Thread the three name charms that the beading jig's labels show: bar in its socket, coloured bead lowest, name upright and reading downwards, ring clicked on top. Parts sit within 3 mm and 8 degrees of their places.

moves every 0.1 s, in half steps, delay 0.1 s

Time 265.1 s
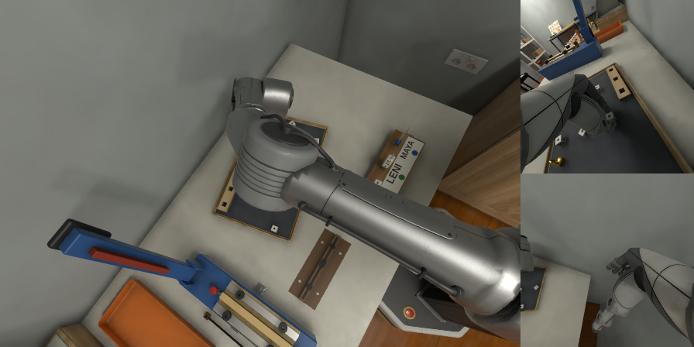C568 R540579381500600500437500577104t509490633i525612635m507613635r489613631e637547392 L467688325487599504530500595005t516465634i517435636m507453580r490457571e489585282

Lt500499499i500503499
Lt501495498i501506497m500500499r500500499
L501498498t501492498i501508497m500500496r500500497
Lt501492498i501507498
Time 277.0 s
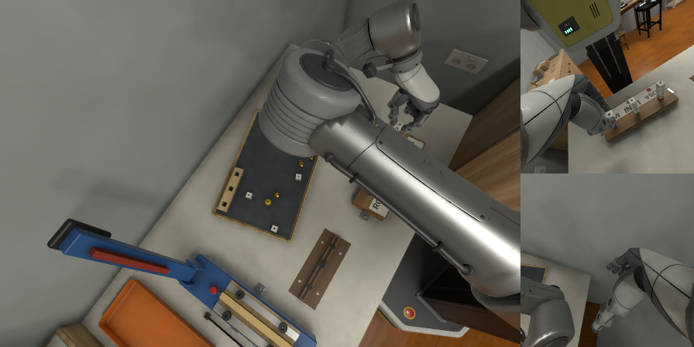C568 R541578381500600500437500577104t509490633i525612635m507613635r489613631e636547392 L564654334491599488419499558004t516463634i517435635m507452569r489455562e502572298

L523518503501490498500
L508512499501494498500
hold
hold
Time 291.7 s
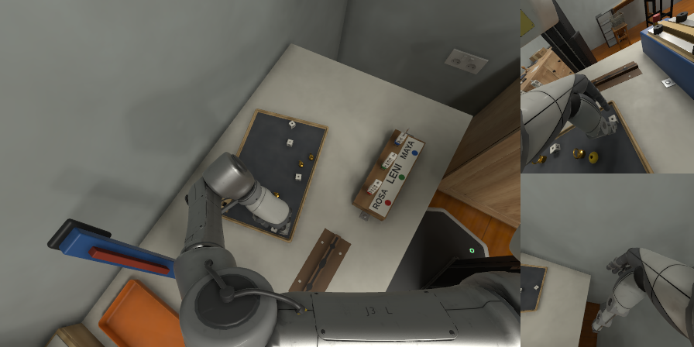C568 R540579381500600500437500577104t509490633i525612635m507613635r489613631e637547392 L479682276494599487409500541014t515471634i516427636m507453580r490456571e477582232

hold
hold
hold
hold
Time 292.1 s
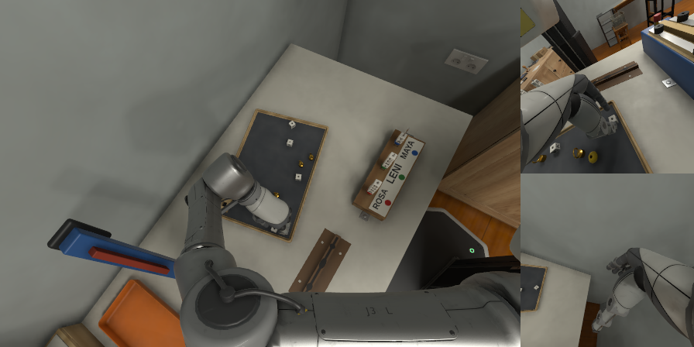C568 R540579381500600500437500577104t509490633i525612635m507613635r489613631e637547392 L479682276495599487408500540014t515471634i516427636m507453580r490456571e477582232

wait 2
L504496501
hold
L504498501
hold
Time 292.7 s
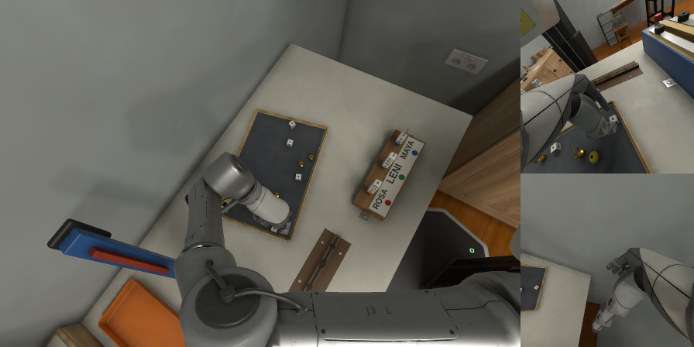C568 R540579381500600500437500577104t509490633i525612635m507613635r489613631e637547392 L479682276495599487408500540014t515471634i516427636m507453580r490456571e477582232

hold
L506514499500504500500t500498500i500504500
L507528501t501494500i501507500
L504524501i501508500
L503512500502502501500t501495500i501508500
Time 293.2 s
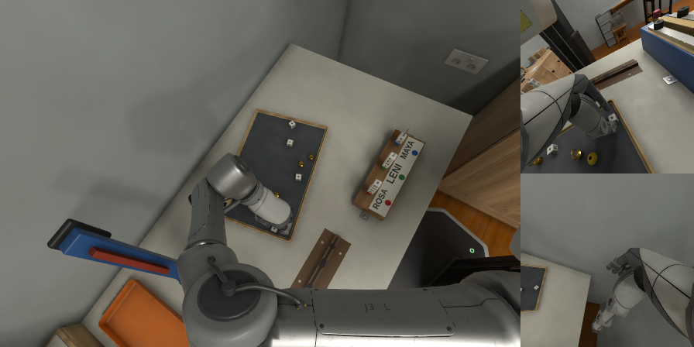C568 R540579381500600500437500577104t509490633i525612635m507613635r489613631e637547392 L480687276495599487409501542009t516468634i517432636m507453580r490456571e477585234

L504504498t501495500i501507500
Lt500499500i500503499
Lt501494498i501506497m500500499r500500499
Lt501492497i501508496m500500496r500500497
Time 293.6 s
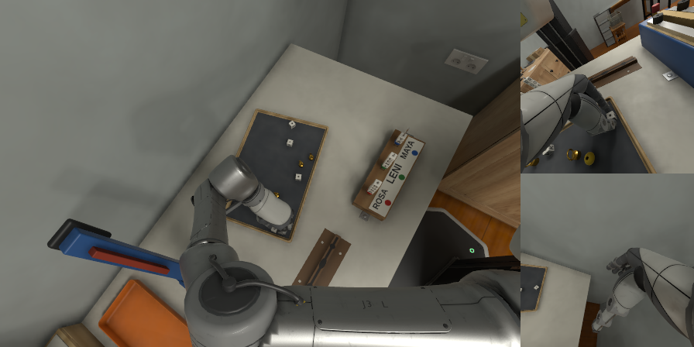C568 R540578381500600500437500577104t509490633i525612635m507613635r489613631e637547392 L480688276494599488410500543005t516466635i517436636m507453580r490456571e477585234

Lt501492497
Lt501491498i501508498r500500497
Lt501492498m500500497r500500497
L503490500t501492498m500500497r500500497
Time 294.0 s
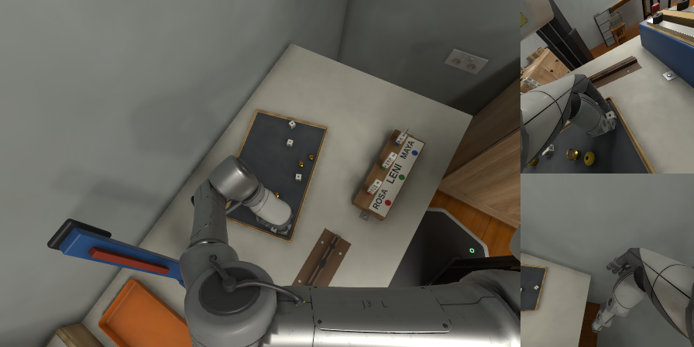C568 R540579381500600500437500577104t509490633i525612635m507613635r489613631e637547392 L480688276494599488410500543004t516465634i517437635m507453576r490456568e477585234

L503482500
L507466503t500492498m500500497r500499497
L516452508499502502500
L536448522t500492498m500500497
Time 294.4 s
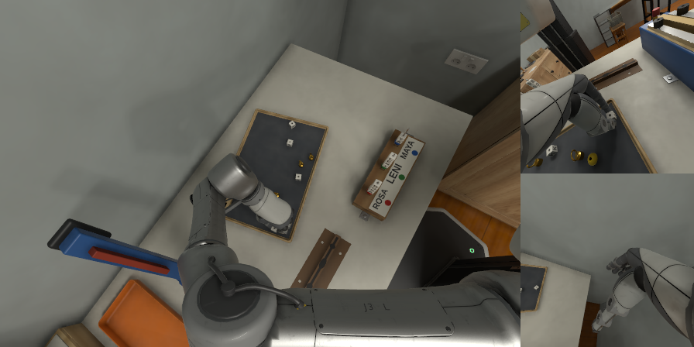C568 R540579381500600500437500577104t509490633i525612635m507613635r489613631e637547392 L481683277494599488410500543004t516465634i517437636m507453573r490456564e477581232

L559450538500502500500t500492498m500499497r499499498
L576458546498502499500
L582466551498502499500e504484549
L585472554501502498500e504488555
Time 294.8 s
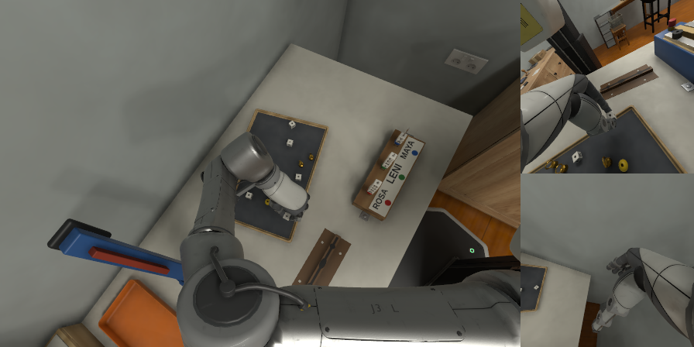C568 R540578381500600500437500577104t509490633i525612635m507613635r489613631e637548392 L494673285493599487410500545004t516465634i517437636m507452570r489455562e477576238

L586474552501504498500
L586474552
L586472552500502500500
L585472551500502500500
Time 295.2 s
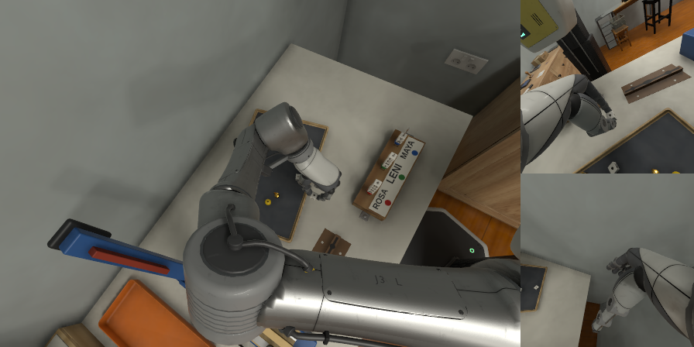C568 R540579381500600500437500577104t509490633i525612635m507613635r489613631e636547392 L512668297493599488412499547004t516465634i517437636m507452569r489455562e479575250

L586474552501502498500
L586474552501502498500
L584474553501502498500e525494574
L584472553501504498500
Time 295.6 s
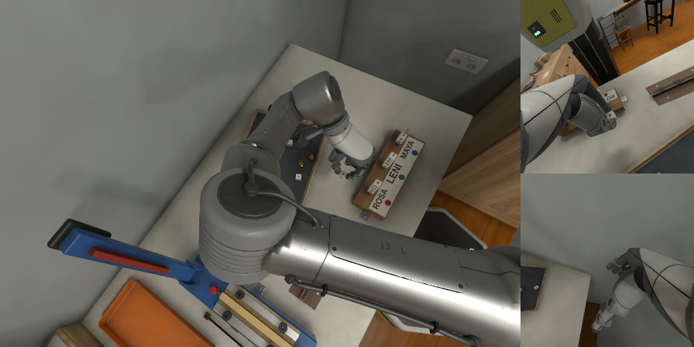C568 R540579381500600500437500577104t509490633i525612635m507613635r489613631e636547392 L530662309493599488412499548004t516465634i517437636m507452569r489455562e483573265

L585472551
L586474552501502498500
L585476551
L584476553501502498500
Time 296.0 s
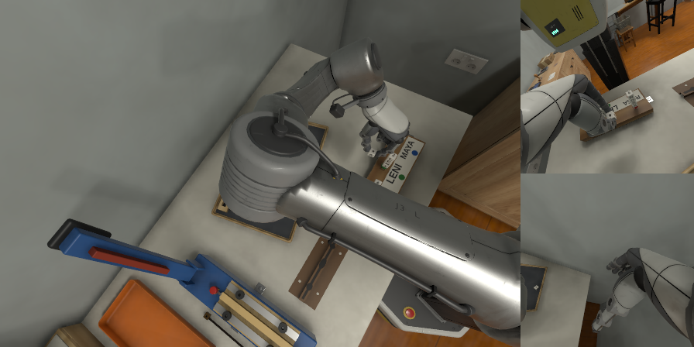C568 R541578381500600500437500577104t509490633i525612635m507613635r489613631e636547391 L549656321493599488414500550004t516465634i517437636m507452569r489455562e491572282

L584480553501504498500
L576490546
L563500536501502498500
L539512522
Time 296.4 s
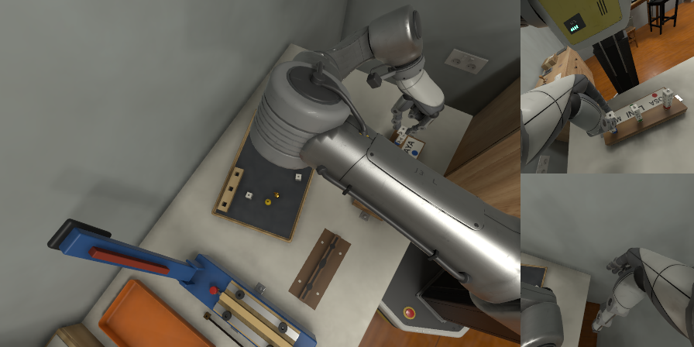C568 R541579381500600500437500577104t509490633i525612635m507613635r489613631e636547392 L566653332493599488415500552004t516465634i517437636m507452569r489455562e500573296

L518516510503502500500
L504510501
L501504498
L500500497500500500500
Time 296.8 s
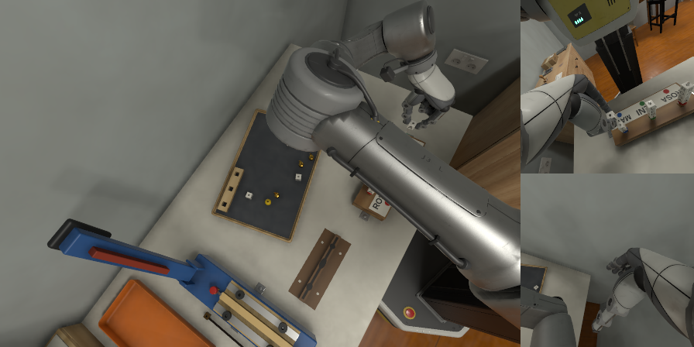C568 R541579381500600500437500577104t509490633i525612635m507613635r489613631e636547392 L570656334493599489415500553004t516465634i517437636m507452569r489455562e502575298

hold
hold
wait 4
L498500496
hold
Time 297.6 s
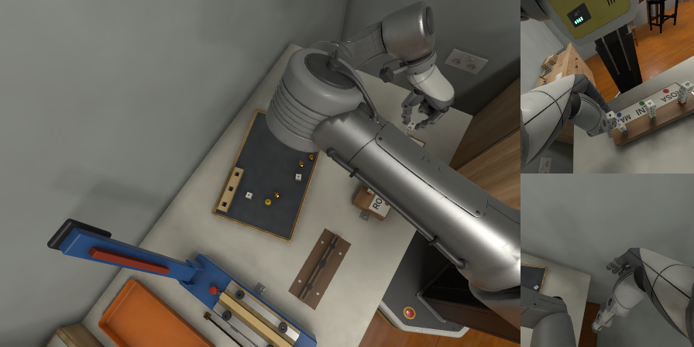C568 R541579381500600500437500577104t509490633i525612635m507613635r489613631e637547392 L569656334493599489415500553004t516465634i517437636m507452569r489455562e502575298

hold
hold
L501502498
L503506500
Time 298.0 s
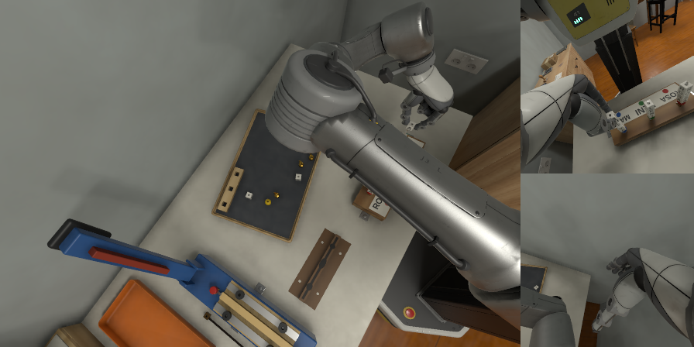C568 R541579381500600500437500577104t509490633i525612635m507613635r489613631e636547392 L569657334493599489415500553004t516465634i517437636m507452569r489455562e502575298

L503510500
L501510498e505506507
L500506497e503500503
hold
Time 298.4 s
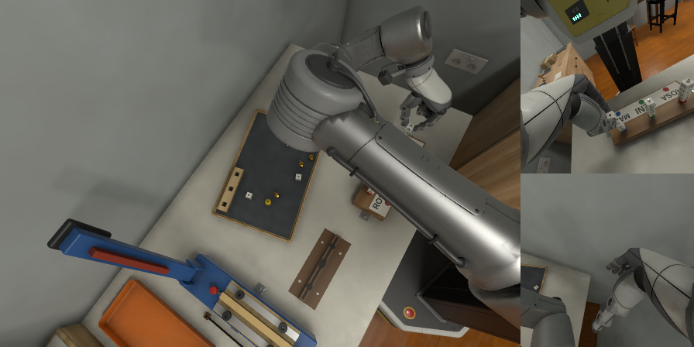C568 R541579381500600500437500577104t509490633i525612635m507613635r489613631e636547391 L569659334493599488415500553004t516465634i517437636m507452569r489455562e503576299

hold
hold
hold
L501524498t500494498i501506498
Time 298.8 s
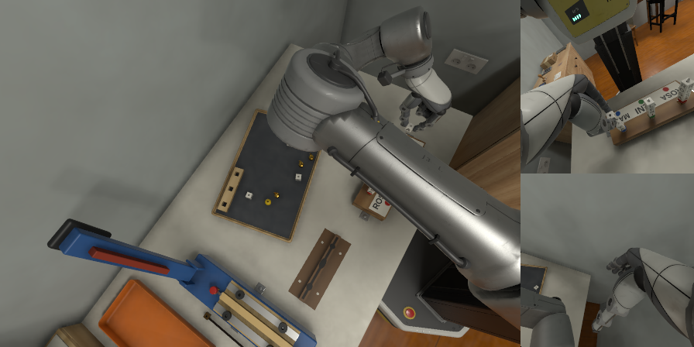C568 R541578381500600500437500577104t509490633i525612635m507613635r489613631e636548391 L569659334493599489415500553004t516465634i517437636m507452569r489455562e503575299

L501546498t500498500i500502500
L500544497t500501500i500499500
L500528497
L501512498t500501500i500499500
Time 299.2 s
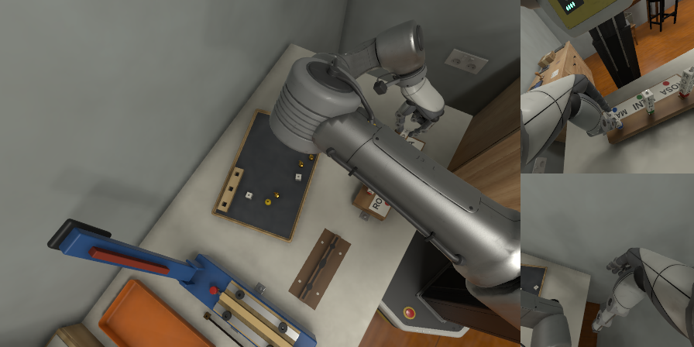C568 R541579381500600500437500577104t509490633i525612635m507613635r489613631e636548391 L569667334493599488415500553007t516466634i517436636m507452569r489455562e503581300

Lt500501500i500499500
Lt499503500i499497500
Lt499506500i499492500m500500502r500501503
Lt499504500i499493500m500499504r500501506
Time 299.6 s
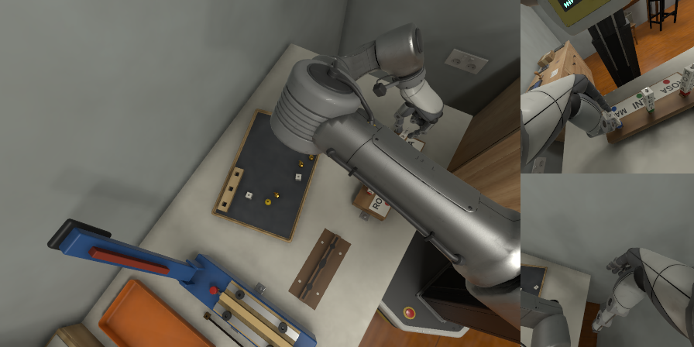C568 R541578381500600500437500577104t509490633i525612635m507613635r489613631e636548391 L569668334493599489415500553011t515469635i517433636m507452570r489455562e503582300

Lt500502500m500501507
Lt500499500m500500505r501501506
L500496497
L501482498m500500502r500501503
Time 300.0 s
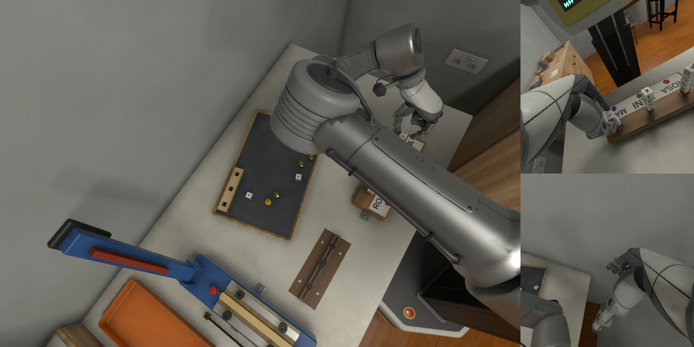C568 R541579381500600500437500577104t509490633i525612635m507613635r489613631e636548391 L569668334493599489415500553015t515471635i516428636m507452576r489456570e503581300

L501462498500498500500m499500502r500500502
L496440499500488500500m499500502
L486428501500478497500m500500502
L451450512500470497500m500500502
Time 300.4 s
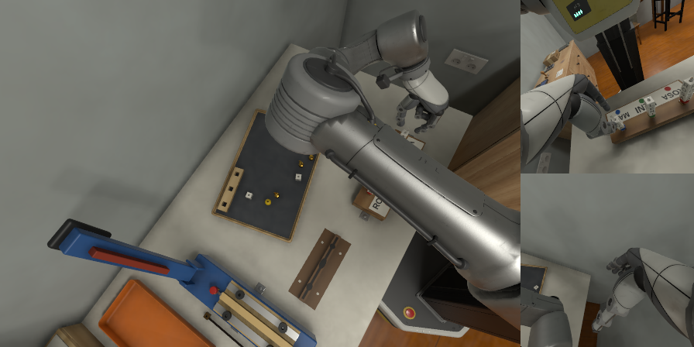C568 R541579381500600500437500577104t509490633i525612635m507613635r489613631e636548391 L568656335494599488411500546014t515470635i516428636m507452578r489456571e500574296

L419484524500466497500
L401514530500464497500m500501502
L398530530501462496500
L401534530501462496500
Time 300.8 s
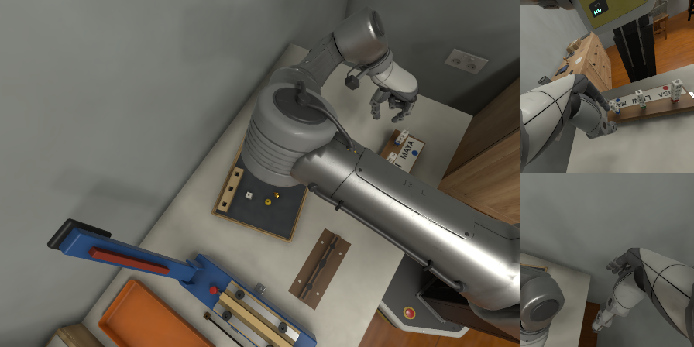C568 R540579381500600500437500577104t509490633i525612635m507613635r489613631e636548391 L548657341501599487402503520014t515470635i516428636m507453580r489456571e491578284

L402536531500464497500
L404536530501464498500
L404536530501462498500
L401536530501462498500
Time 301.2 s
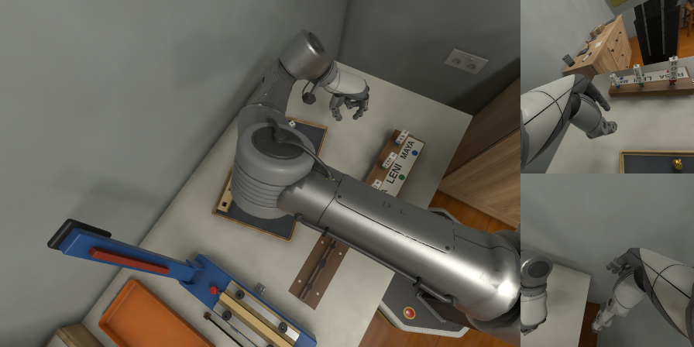C568 R541578381500600500437500577104t509490633i525612635m507613635r489613631e637548391 L527665348507599488401506492014t515470635i516428636m507453581r489456571e487586277

L401538530501464498500
L402538531501464498500
L406538530500462500500
L419538527500462500500
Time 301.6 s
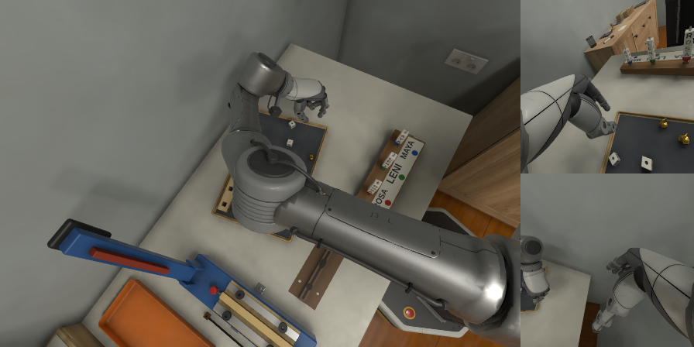C568 R540579381500600500437500577104t509490633i525612635m507613635r489613631e637548391 L505674355513599490407508464014t515470635i516428636m507453581r489456571e486596275

L435538522501464498500
L459536513503468500500e502532501
L479530506502474501500e501522493
L495516503502484501500e501516496
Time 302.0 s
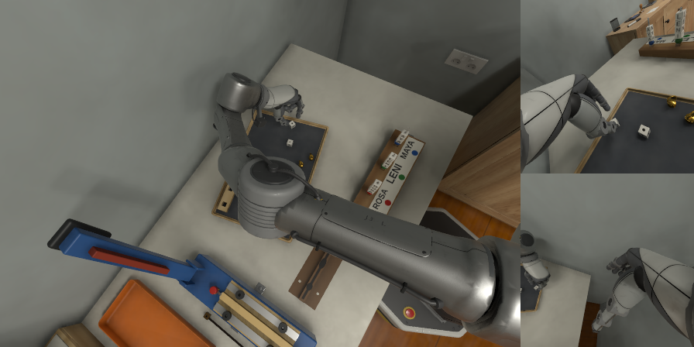C568 R540578381500600500436500577104t509490633i525612635m507613635r489613631e637547392 L494681358516598494418510443014t515470635i516428636m507453581r489456571e486602274

L503506500
hold
hold
hold
hold
